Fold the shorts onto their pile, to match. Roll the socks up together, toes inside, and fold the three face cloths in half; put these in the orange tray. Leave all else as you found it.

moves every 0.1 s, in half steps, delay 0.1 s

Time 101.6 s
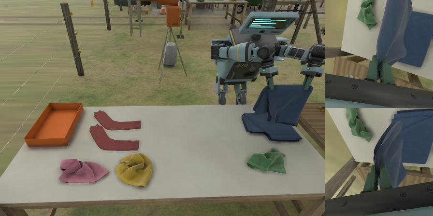C536 R660654504528588461495542591007e595626581 L708654506476588459496542591008e763634587

R503518450484500498500 L503518448484500500500
R503518448484500500500 L505518448484500498500
R503518448486500500500 L505516450486498498500
R501516448486500498500 L503518450486498500500
R501516448484500498500 L503518448486500500500
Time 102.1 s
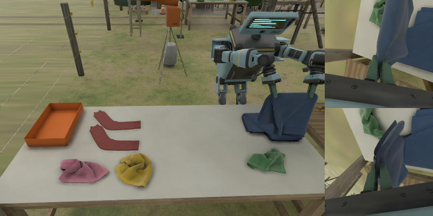C536 R661659490528582450495553585007e601630578 L709659492477582448496553585008e757637586

R501516448484502500500 L503518448486500498500
R501514452486502500500 L505514452486500498500
R502510472 L504508472490500500500
R500502492496500500500
hold
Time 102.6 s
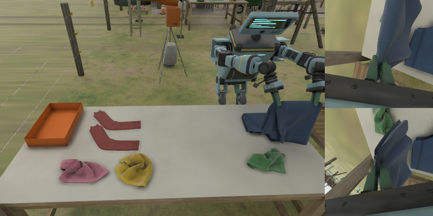C536 R661663479528577442496561579007e606634576 L710663481477576440496561579008e751639584

hold
hold
hold
R500498500
R500498500
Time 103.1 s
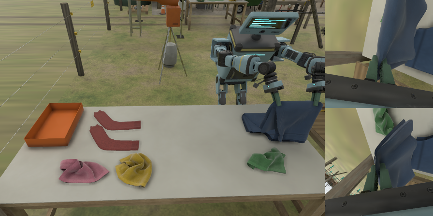C536 R661663479528576442496561579007e606634576 L710663481477576440496561579008e751639584

hold
hold
hold
hold
hold
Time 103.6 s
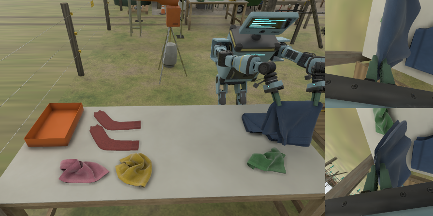C536 R661663479528576442496561579007e606634576 L710663481477576440496561579008e751639584

hold
hold
hold
R498516516498500500500 L500516514
R498534532 L500534532498500498500
